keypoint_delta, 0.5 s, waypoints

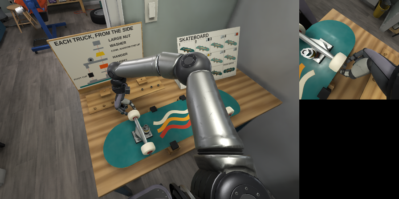R -87 530 346, 63 77 -10, -75 57 -34, 14, tips 13 20 105, 13 57 106, 6 37 55, -8 34 50. Base. Head -25 52. Camera 636, 0 79 62, 100 0 0

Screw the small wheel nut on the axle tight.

R623498555268541398261458395t500500500i499501500m499500507r500500505 B500500500
